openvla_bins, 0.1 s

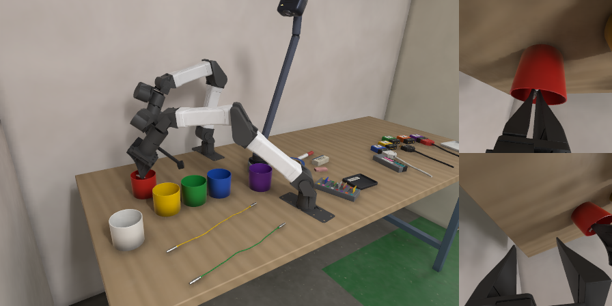R -323 -50 1272, -33 94 1, 46 17 -87, 75. L -315 82 1090, -61 71 35, -7 40 -91, 8. Camera 583, 2 -92 -39

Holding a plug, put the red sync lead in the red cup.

128 128 128 128 128 128 255 128 128 128 128 128 128 77
